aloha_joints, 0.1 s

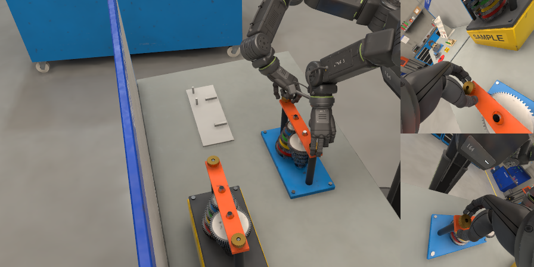R joints 110 36 -114 95 143 -80 -99, 432 -111 174, 0 1 -100, -82 58 1, 36, tips 12 15 104, 20 64 105, 6 64 105, -9 34 55, -18 33 50. L joints 138 5 -137 115 111 -76 154, 432 110 174, 0 0 -100, -30 -95 0, 36, tips 13 -15 104, 20 -63 105, 6 -63 105, -9 -33 56, -18 -33 50. Torso joints 710. Base. Camera 847 862 1047, -10 -71 -70, -97 21 -8
[2.414, 0.094, -2.387, 2.014, 1.942, -1.329, 2.685, 0.44, 0.013, -0.015, 0.104, 0.020, -0.063, 0.105, 0.006, -0.063, 0.105, -0.009, -0.033, 0.056, -0.018, -0.033, 0.050, 1.916, 0.635, -1.986, 1.655, 2.494, -1.404, -1.724, 0.45, 0.012, 0.015, 0.104, 0.020, 0.064, 0.105, 0.006, 0.064, 0.105, -0.009, 0.034, 0.055, -0.018, 0.033, 0.050, 0.710, 0.000, 0.000, 0.000]

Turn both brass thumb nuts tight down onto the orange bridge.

[2.413, 0.086, -2.392, 2.002, 1.958, -1.334, 2.687, 0.44, 0.013, -0.015, 0.104, 0.020, -0.063, 0.105, 0.006, -0.064, 0.105, -0.009, -0.033, 0.056, -0.018, -0.033, 0.049, 1.924, 0.627, -1.999, 1.650, 2.498, -1.409, -1.739, 0.44, 0.012, 0.015, 0.104, 0.020, 0.064, 0.105, 0.006, 0.064, 0.105, -0.009, 0.033, 0.055, -0.018, 0.033, 0.050, 0.710, 0.000, 0.000, 0.000]
